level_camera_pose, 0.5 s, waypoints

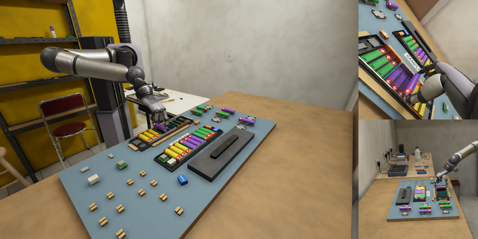R -88 289 557, 0 100 0, 73 0 -68, 41, tips 12 3 105, 13 76 106, 5 38 52, -8 36 47. Base. Camera 350, -2 44 90, 100 4 0
R478572389500600500573500432041t500500500i500500500m500500500r500500500 B500500500

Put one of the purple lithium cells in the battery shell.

R478575389500600500573500432026t500510500i500490501r500499501
